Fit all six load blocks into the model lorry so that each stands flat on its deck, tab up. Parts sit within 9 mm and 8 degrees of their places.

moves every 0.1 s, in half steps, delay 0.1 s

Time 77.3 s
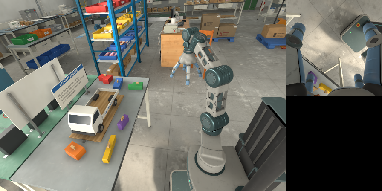C537 R562625466500600500490500400160t500407658i593500658m500593658r407500658e585595407

hold
R500494500
R500482500e500482500
R500468500e502464499
R500454500e500454500
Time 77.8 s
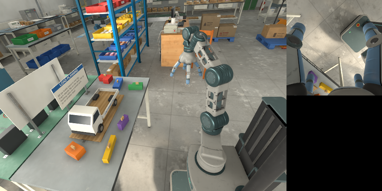C537 R562621466500600500490500400160t500407658i593500658m500593658r407500658e585592407

R500444500e494456506
R500446500e496458505
R500456500e500458500
R500460500e502458499
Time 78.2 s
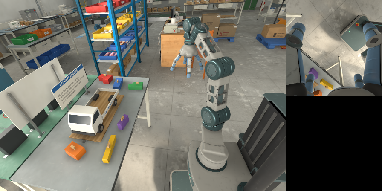C537 R562611466500600500490500400160t500407658i593500658m500593658r407500658e584583408

R500458500e500458500
R499462498e501458497
R499474498e505458492
hold
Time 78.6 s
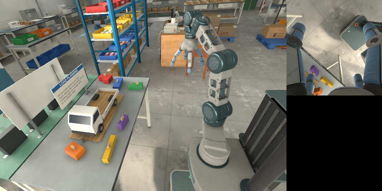C537 R562603466500600500490500400160t500407658i593500658m500593658r407500658e585574408

hold
hold
hold
R500498500
hold
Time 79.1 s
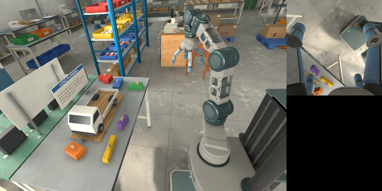C537 R562603466500600500490500400160t500407658i593500658m500593658r407500658e585573407

B496500495
B487500482
B475501465
R509498499 B465502450
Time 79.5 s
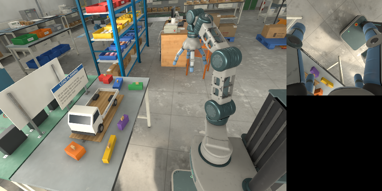C537 R573603467501600500485500401160t500407658i593500658m500593658r407500658e593573407

R507498500 B457502441
B452503436
R502500499 B450503432
B451503434
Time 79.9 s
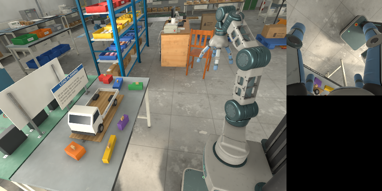C537 R616603464500600500466500406160t500407658i593500658m500593658r407500658e623573402

B456503441
B463502450
B473501465
B484501480
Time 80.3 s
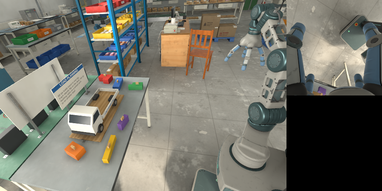C537 R649603456499600500452500413160t500407658i593500658m500593658r407500658e647573393

R492500502 B495500491
B506500492
B515500482
R498500501 B523500468
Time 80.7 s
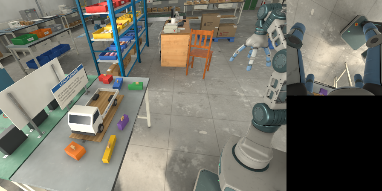C537 R651603456500600500449500414160t500407658i593500658m500593658r407500658e647573394

B530499455
B537498445
R500500500 B543498439
B548497434
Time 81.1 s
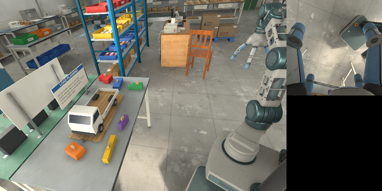C537 R655603461500600500436500423160t500407658i593500658m500593658r407500658e641573400

B552497428
B555496424
R501500502 B556496422
B556496421
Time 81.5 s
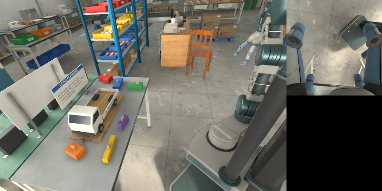C537 R662603467500600500420500440160t500407658i593500658m500593658r407500658e635573410

B556496424
B554496427
B550496432
B545497439
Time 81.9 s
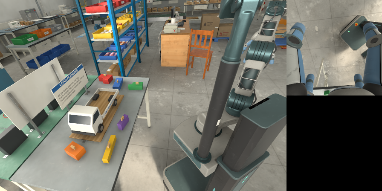C537 R670603471500600500409500459160t500407658i593500658m500593658r407500658e631573422

B540497448
B534498456
R500500500 B526498466
R500500500 B518499477
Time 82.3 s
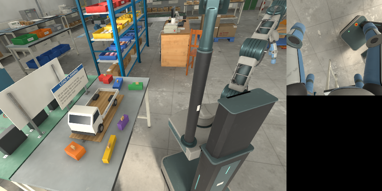C537 R676603473500600500404500473160t500407658i593500658m500593658r407500658e630573430

B510499488
R498500501 B505499499
B508499510
B517500523
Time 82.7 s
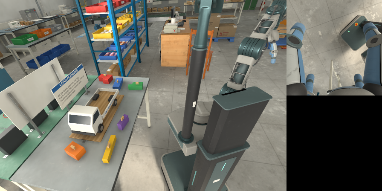C537 R676603475500600500403500474160t500407658i593500658m500593658r407500658e629573433

R497500506 B527500537
B535501550
B542502560
B548503569
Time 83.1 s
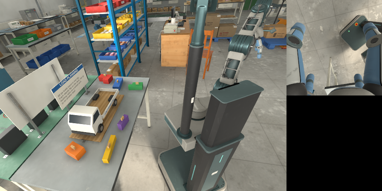C537 R661603501500600500408500461160t500407658i593500658m500593658r407500658e621573453

R498500504 B553503574
B556504578
B557504580
B556505578
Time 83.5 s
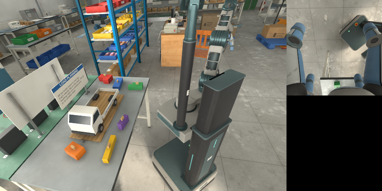C537 R630603540500600500419500442160t500407658i593500658m500593658r407500658e601573483

B554504573
B550504566
B545503558
B538503549
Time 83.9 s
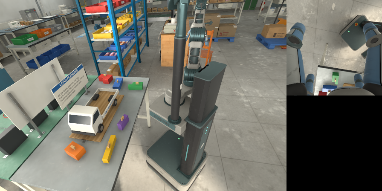C537 R594603567500600500433500426160t500407658i593500658m500593658r407500658e578573506

B529502537
B519501524
B510501510
R505498497
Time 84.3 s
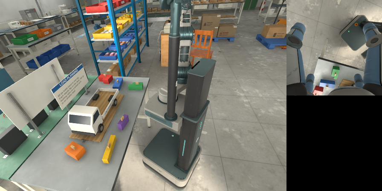C537 R577603576500600500439500421160t500407658i593500658m500593658r407500658e567573514

hold
hold
hold
R497500499t500501500i499500500m500499500r501500500 B500500500
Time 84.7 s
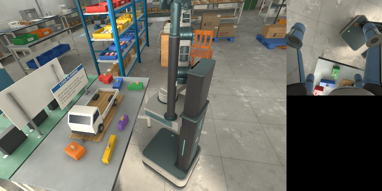C537 R578603576500600500439500421160t500407658i593500658m500593658r407500658e567573514

R486500496500502500500t500512500i488500500m500488500r512500500
R467498496500506500500
R437498491500512500500t500511499i489500499m500489499r511500499
R410500486500518500500t500511499i490500499m500490499r510500499
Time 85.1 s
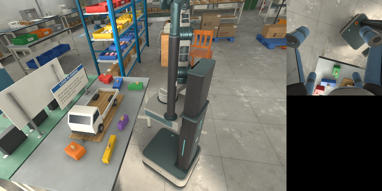C537 R571603575500600500435500424144t500419658i582500658m500582658r418500658e564573512

R388500483500526500500t500512500i489500500m500489500r511500500
R376500483500530500500t500513500i488500500m500488500r512500500
R373504482498534501500t500513500i488500500m500488500r512500500
R372510480499536503500t500512500i488500500m500488500r512500500
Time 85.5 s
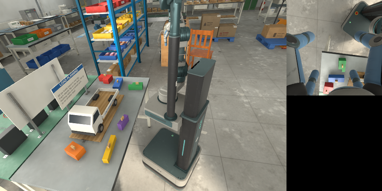C537 R547603571501600500421501439115t500434657i569500658m500569658r431500658e557572508

R372516480499538503500t500512500i488500500m500488500r512500500
R372520480498538501500t500512500i488500500m500488500r512500500
R373528482498538501500t500512500i488500500m500488500r512500500
R376538483499536503500t500512500i488500500m500488500r512500500
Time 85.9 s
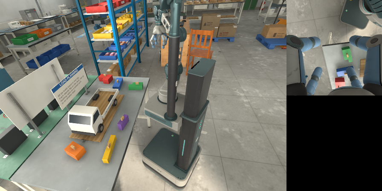C537 R520608567501600500407501464086t500449657i555500658m500555658r445500658e550573508

R380548482499536503500t500512500i488500500m500488500r512500500e474500515
R386558484499534503500t500512500i488500500m500488500r512500500
R393570484499530503500t500512500i488500500m500488500r512500500
R399578486501526502500t500507500i488500500m500487500r512500500
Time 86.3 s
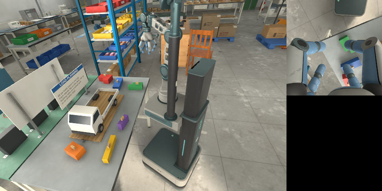C537 R496620563500600500401500487057t500464657i541500658m500541658r459500658e543572512

R408590487500522500500t500505500i488500500m500489500r511500500
R419598490500520500500t500503500i494500500m500494500r506500500
R429608491501516502500t500501500i499500500m500498500r501500500
R439614492501512502500t500506498i493500497m500492497r508500497
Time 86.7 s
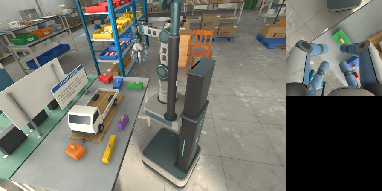C537 R479640560501600500400501502043t500470657i532500658m500531658r468500658e535572516

R452620494501508502500t500501500i499500500m500499500r501500500
R463622496501506502500t500504499i493500498m500493498r507500498
R475620496499504503500t500498501i501500501m500502501r499500501
R483612499499502503500
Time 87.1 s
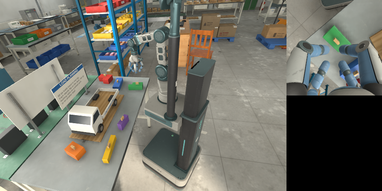C537 R471665559501600499400501507035t500473657i527500656m500527656r473500656e525573521

R491590501501502502500
R497568502
R500556500
R500552500
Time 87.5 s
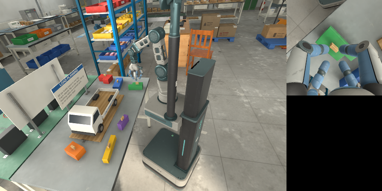C537 R469681559501600500400501508040t500471657i529500657m500529657r471500657e517574526

R500532500501500502500
R499510503
R501500502
hold
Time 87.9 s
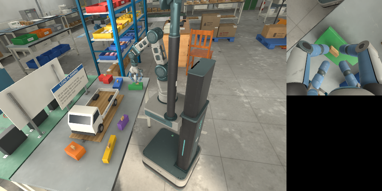C537 R469685559500600500400500508040t500471657i529500657m500529657r471500657e515575527

hold
R502510499
R502518499
R502526499
R500528500t500505500i496500500m500495500r505500500
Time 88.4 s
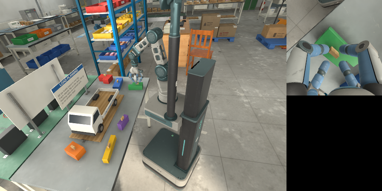C537 R469688559500600500400500508040t500471657i529500657m500529657r471500657e514575528

R500524500
R500516500t500505500i495500500
R502508499t500505500i495500500m500495500r505500500
Rt500502500i498500500m500498500r501500500
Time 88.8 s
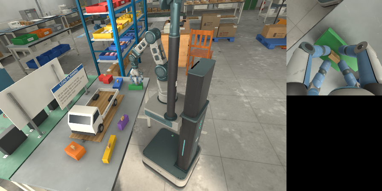C537 R469692559500600500400500508030t500476657i525500657m500525657r476500657e511576530

R500500500t500506497i492500496m500491496r509500496
Rt500512494i482500491m500481491r518500491
Rt500519489i472500483m500471482r528500483
Rt500521488i474500483m500468479r526500483
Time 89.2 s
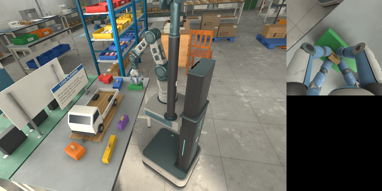C537 R469693559500600500400500508024t500478657i513500653m500522657r486500653e511576530

Ri480500487m500468479r522500485
Rm500468480r521500486
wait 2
R500482500
R498462497500502500500
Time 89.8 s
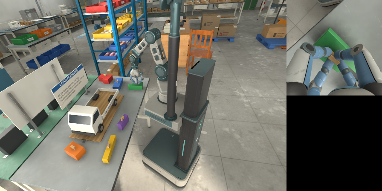C537 R469692559500600500400500508023t500479656i512500652m500522656r487500653e512576529

R490436487500506500500
R480418474500510500500e537488469
R462412451500520500500
R447418429500532500500
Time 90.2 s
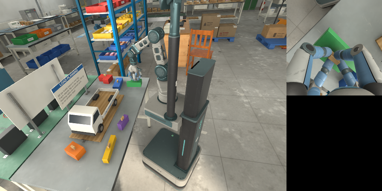C537 R465676553500600501401500517023t500479656i512500652m500521656r487500653e519573523

R431432411498544501500
R426446402497552499500
R425460398497560499500
R423470397500566500500
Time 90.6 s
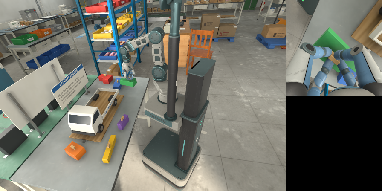C537 R451664534500600500414500551023t500479656i512500652m500521656r487500653e516572516

R422476395500568500500
R423482394498570501500
R423486394498572501500
R422490395498572501500
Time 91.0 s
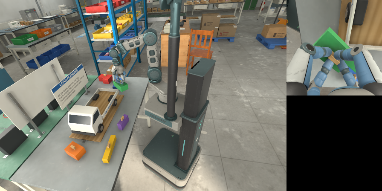C537 R435660512500600501450500586023t500479656i512500652m500521656r487500653e503572509

R422492395498570501500
R422496395499566503500e425508460
R424498396499560503500
R429502403500554500500
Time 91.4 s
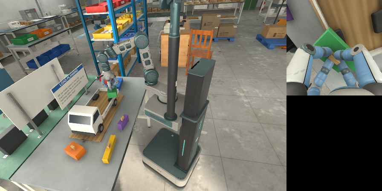C537 R419660490500600500495500600023t500479656i512500652m500521656r487500653e487574500

R438510416500544500500
R451516434499530503500
R469518460499518503500
R484516481
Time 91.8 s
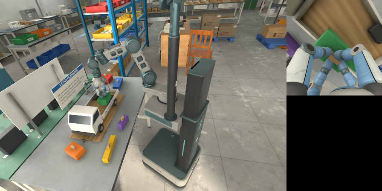C537 R408663475501600500519500598023t500479656i512500652m500521656r487500653e475577492

R494510494
hold
hold
hold
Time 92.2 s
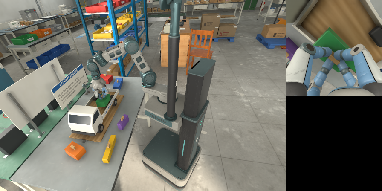C537 R407664474500600500520500598023t500479656i512500652m500521656r487500653e474577491

R500500500500502500500
hold
R500504500503500501500
R500510500504500500500
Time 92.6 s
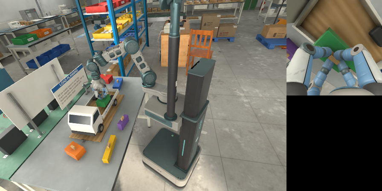C537 R407665474500600501521500598023t500479656i512500652m500521656r487500653e474577491

R502516499
R502520499
R501522502
R501524502
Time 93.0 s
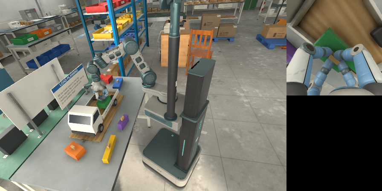C537 R407669474501600502521498598023t500479656i512500652m500521656r487500653e472578490

R500526500
R500524500
R500516500
R500506500
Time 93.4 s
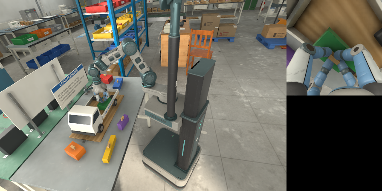C537 R407674474501600502521498598023t500479656i512500652m500521656r487500653e471579490

hold
R500500500
Rt500519490i480500487m500468479
hold
R500502500t500515493i485500491m500475486r516500490
R500500500t500505498i495500497m500491496r506500497
Rt500499500i501500500m500501500r499500500
R500500500t500497500i503500500m500503500r497500500
Rt500495500i504500500m500504500r495500500
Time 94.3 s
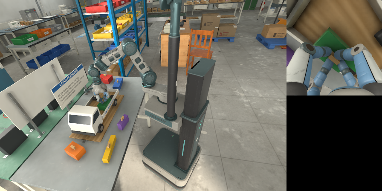C537 R407674474500600502521498598028t500477656i514500652m500524657r485500653e471579490

hold
Rt500498500i504500501r496500501
Rt500498500i508500502m500502500r493500502
R500490500t500498501i510500504m500502501r492500503
